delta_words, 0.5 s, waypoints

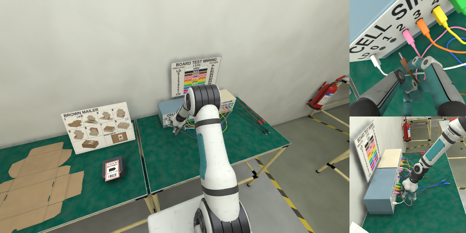R 11 793 761, -17 87 47, 30 50 -81, 39, tips 0 28 100, 11 -2 144, 16 22 109, -16 22 108, -12 -2 144. Base. Camera 1731, 0 68 73, 100 0 0

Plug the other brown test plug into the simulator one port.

R right 1 down 1 away 2 cw 1 open 1t500501500i487500492m500500500r500500500l513501492 B500500500
